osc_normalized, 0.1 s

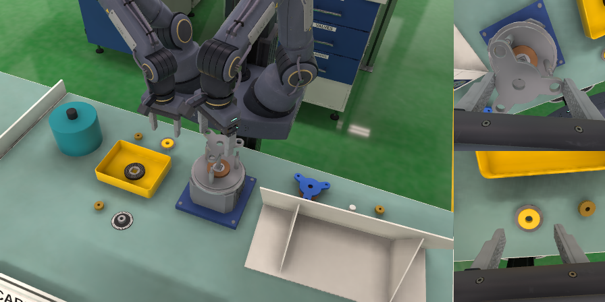R 328 -94 67, 0 0 -100, 0 -100 0, 62. L 437 101 211, 0 0 -100, -50 -86 0, 86. Base. Camera 1066 334 916, -64 -21 -74, -36 93 4

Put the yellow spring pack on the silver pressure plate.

[-0.002, 0.004, -0.036, 0.000, 0.000, 0.000, -0.13, -0.001, 0.000, -0.012, 0.000, 0.000, 0.000, -0.38, 0.000, 0.000, 0.000]
